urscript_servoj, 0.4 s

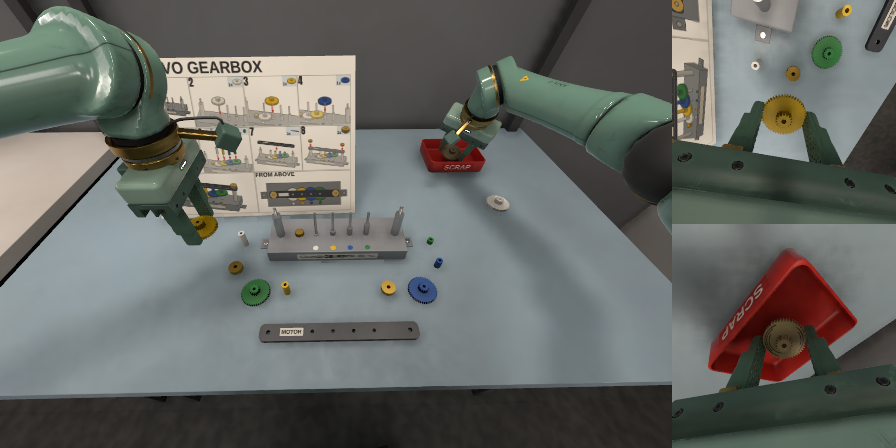R joints 105 37 -97 49 -118 74 37, 752 -396 36, 39 -10 -92, 63 75 19, 46. L joints 116 40 -90 110 138 -115 11, 497 161 122, 0 0 -100, -99 11 0, 46. Torso joints 186. Base. Head -8 49. Camera 215 -11 414, 65 -9 -75, -14 -99 0
servoj([1.8382, 0.6474, -1.6960, 0.8597, -2.0523, 1.2948, 0.6381]) # right
rq_move(148) # right
servoj([2.0292, 0.6999, -1.5713, 1.9158, 2.4052, -2.0052, 0.2000]) # left
rq_move(148) # left
set_torso([0.186])
set_base([0.000, 0.000, 0.0000])
set_head([-0.1389, 0.8538])

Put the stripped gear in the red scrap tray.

servoj([1.8191, 0.6458, -1.6928, 0.8562, -2.0531, 1.2747, 0.6469]) # right
rq_move(113) # right
rq_move(171) # left
set_base([0.000, 0.000, -0.0003])
